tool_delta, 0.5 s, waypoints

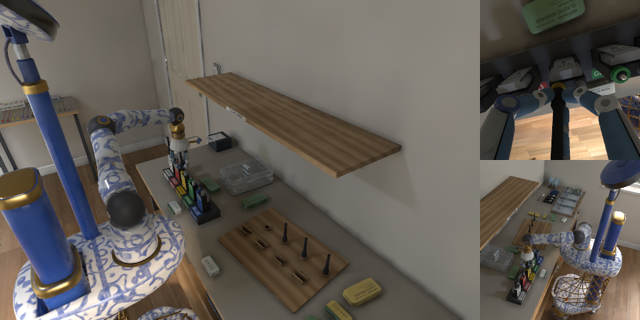R -290 746 1209, 0 100 0, -25 0 -97, 16, tips 0 -17 147, 12 4 146, -14 12 147. Base. Camera 915, -1 51 86, 100 2 0

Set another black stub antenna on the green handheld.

R500500438500500500514t500493500i508507500m494501499 B500500500
